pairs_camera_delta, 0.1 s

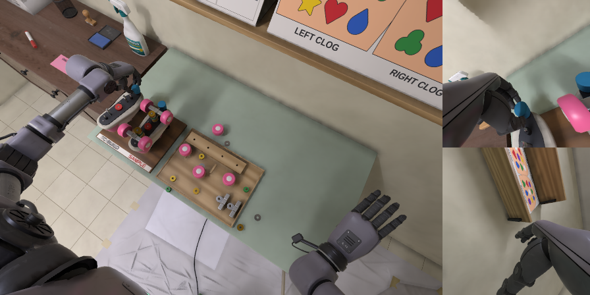R 369 165 547, 82 -18 55, 18 -82 -54, 96, tips 15 -12 123, 26 105 124, 5 106 125, -16 106 122, -40 102 103. L -341 -236 847, 1 36 93, -40 86 -33, 25, tips 15 -27 124, 23 -70 125, 5 -64 125, -12 -43 56, -28 -40 51. Base. Head 33 69. Camera 869, 0 -36 -93

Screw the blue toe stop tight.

R: position x=+0 y=+0 z=+0 index index_x=+0 index_y=+0 index_z=+0 middle middle_x=+0 middle_y=+0 middle_z=+0 ring ring_x=+0 ring_y=+0 ring_z=+0 | L: position x=+2 y=-2 z=-1 rotation rx=+0.0 ry=-7.6 rz=-19.6 grip=+3 thumb thumb_x=+1 thumb_y=+1 thumb_z=+0 index index_x=+0 index_y=-4 index_z=+0 middle middle_x=+0 middle_y=-3 middle_z=+0 ring ring_x=+0 ring_y=+0 ring_z=+0 little little_x=+0 little_y=+1 little_z=+1 | base forward=+0 left=+0 turn_left=+0.0 | head pan=-0.2 tilt=+0.0
